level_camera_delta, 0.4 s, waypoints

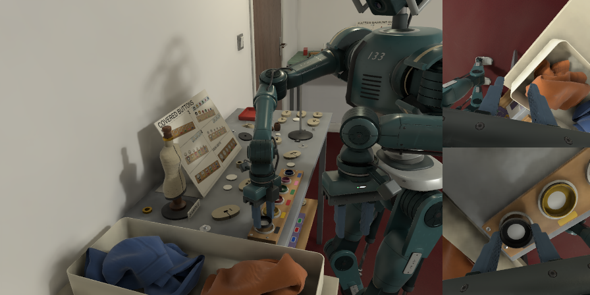R 74 611 868, 0 100 0, 71 0 70, 46. L 220 448 586, 1 100 0, -100 1 -7, 38. Base. Camera 661, -3 40 91, 100 8 0

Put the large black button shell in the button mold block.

R500515500500502500511 L500500500501500501500 B500500500
